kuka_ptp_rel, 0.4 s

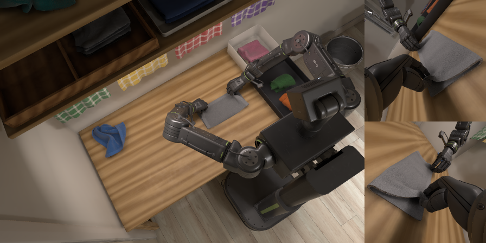R joints 87 20 -144 81 37 17 36, 496 -53 826, 12 13 -98, 8 99 14, 4, tips 15 35 102, 17 52 105, 3 51 106, -11 49 102, -23 51 92. L joints 87 32 -143 77 16 28 47, 503 148 827, 10 -14 -99, -3 99 -14, 8, tips 13 -31 103, 18 -51 105, 3 -52 105, -10 -49 102, -23 -51 92. Torso joints 802. Base. Camera -59 452 2288, 36 -11 -93, -52 -85 -10

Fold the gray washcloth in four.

R: PTP_REL {A1 -0.32, A2 1.68, A3 1.17, A4 0.44, A5 -4.52, A6 -0.21, A7 2.98}
R: GRIP(25.7)
R: SET_thumb({thumb_x 0.2, thumb_y -7.0, thumb_z 0.0})
R: SET_index({index_x 0.5, index_y 6.6, index_z -0.1})
R: SET_middle({middle_x 0.3, middle_y 5.6, middle_z -0.1})
R: SET_ring({ring_x 0.0, ring_y 7.0, ring_z 0.0})
R: SET_little({little_x -0.1, little_y 7.7, little_z 0.1})
L: PTP_REL {A1 -0.54, A2 1.44, A3 1.38, A4 -0.23, A5 -3.25, A6 0.55, A7 1.85}
L: GRIP(27.4)
L: SET_thumb({thumb_x -0.2, thumb_y 6.3, thumb_z 0.1})
L: SET_index({index_x -0.4, index_y -6.5, index_z -0.1})
L: SET_middle({middle_x -0.1, middle_y -5.7, middle_z 0.1})
L: SET_ring({ring_x 0.0, ring_y -9.8, ring_z 0.7})
L: SET_little({little_x -0.4, little_y -6.8, little_z -1.0})
